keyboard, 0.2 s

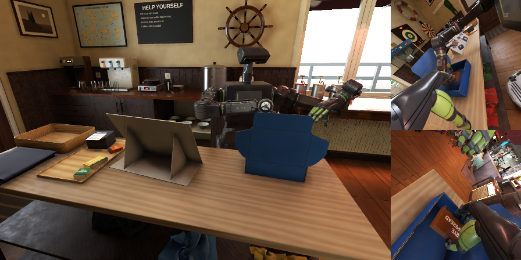R 403 419 814, -8 97 -24, 95 0 -30, 53, tips 15 10 124, 21 78 126, 4 78 125, -13 79 122, -28 76 109. L 597 329 933, -20 98 -5, 95 20 24, 96, tips 15 12 123, 21 -106 124, 4 -107 125, -13 -107 121, -28 -104 102. Base. Camera 518, 0 36 93, 100 1 0

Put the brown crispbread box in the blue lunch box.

R> f43 s2 x15
